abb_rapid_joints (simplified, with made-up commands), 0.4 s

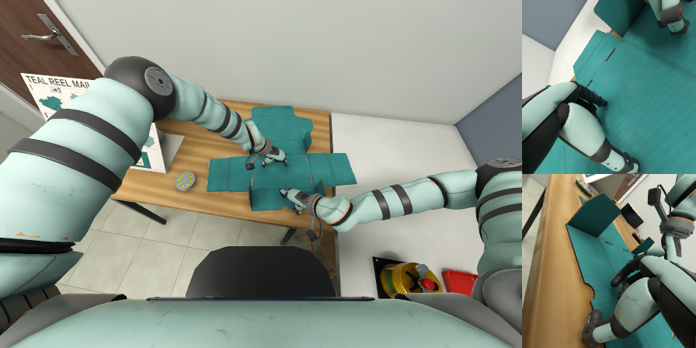R joints 60 59 -102 129 2 -54 102, 336 -97 4, 14 14 -98, 71 67 20, 27, tips 18 11 91, 13 65 91, 5 37 62. L joints 104 14 -134 74 30 14 63, 486 -57 11, 10 2 -99, -6 100 1, 56, tips 11 7 103, 12 -87 104, 5 -37 62. Torso joints 250. Base. Head 0 53. Camera 119 -1 579, 50 0 -87, 0 -100 0
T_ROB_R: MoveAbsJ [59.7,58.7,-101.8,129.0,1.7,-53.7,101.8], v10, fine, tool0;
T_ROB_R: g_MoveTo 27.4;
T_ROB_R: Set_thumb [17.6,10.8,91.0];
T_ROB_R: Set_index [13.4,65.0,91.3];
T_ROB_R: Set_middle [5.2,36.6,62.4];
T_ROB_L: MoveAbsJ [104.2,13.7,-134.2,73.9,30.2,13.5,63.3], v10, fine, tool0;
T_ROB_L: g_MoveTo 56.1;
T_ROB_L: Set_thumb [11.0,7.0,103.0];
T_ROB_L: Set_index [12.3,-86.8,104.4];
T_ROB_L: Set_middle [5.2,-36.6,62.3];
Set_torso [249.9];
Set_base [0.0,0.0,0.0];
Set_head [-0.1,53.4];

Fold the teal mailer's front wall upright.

T_ROB_R: MoveAbsJ [64.8,60.7,-102.2,131.3,5.5,-53.3,101.8], v80, fine, tool0;
T_ROB_R: g_MoveTo 14.6;
T_ROB_R: Set_thumb [10.9,14.5,90.2];
T_ROB_R: Set_index [13.1,64.9,91.4];
T_ROB_R: Set_middle [5.2,36.5,62.4];
T_ROB_L: MoveAbsJ [102.0,13.5,-133.6,72.4,29.6,14.0,62.3], v30, fine, tool0;
T_ROB_L: g_MoveTo 52.2;
T_ROB_L: Set_thumb [16.9,2.4,103.8];
T_ROB_L: Set_index [16.3,-90.8,102.4];
T_ROB_L: Set_middle [5.2,-36.6,61.6];
